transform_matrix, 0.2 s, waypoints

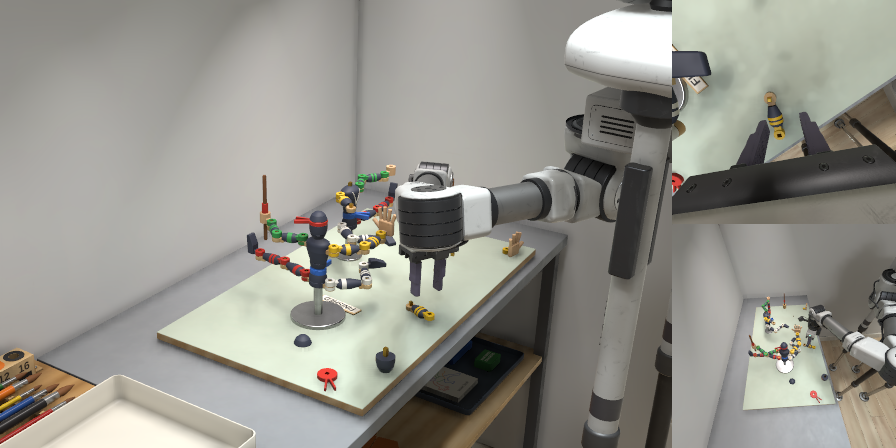R 545 44 79, 1 0 -100, -35 -94 0, 43. Base. Camera -317 1373 866, 59 -71 -38, -77 -64 1
matrix: 0.937 -0.348 0.009 0.545 -0.348 -0.937 -0.004 0.044 0.010 0.001 -1.000 0.079; gripper: 0.043
base: 0.000 0.000 0.000

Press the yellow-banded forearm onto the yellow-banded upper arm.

matrix: 0.936 -0.351 -0.002 0.539 -0.351 -0.936 -0.001 0.060 -0.002 0.001 -1.000 0.067
